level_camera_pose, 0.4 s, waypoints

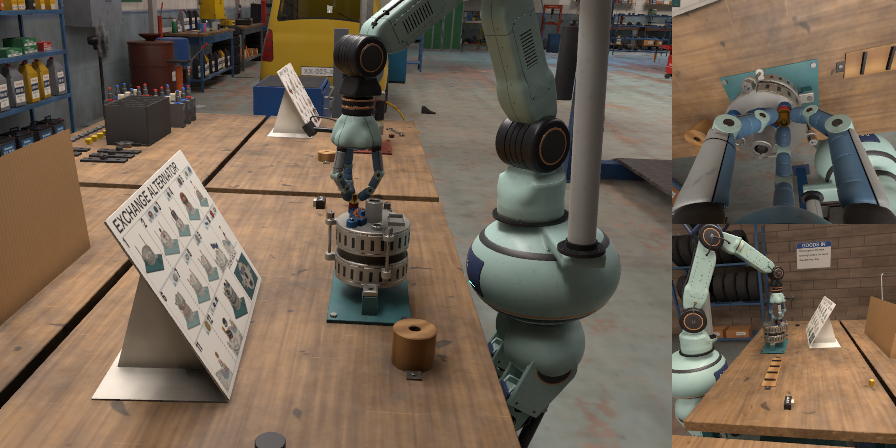R 44 341 1183, -1 100 0, 69 1 72, 17, tips 0 -16 146, 15 8 146, -14 7 147. Base. Camera 536, 1 32 95, 100 -3 0
R511585546499600500569501572017t500500500i500500500m500500500 B500500500

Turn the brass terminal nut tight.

R511585546500600499553501585019t500499500i500501500m499501500
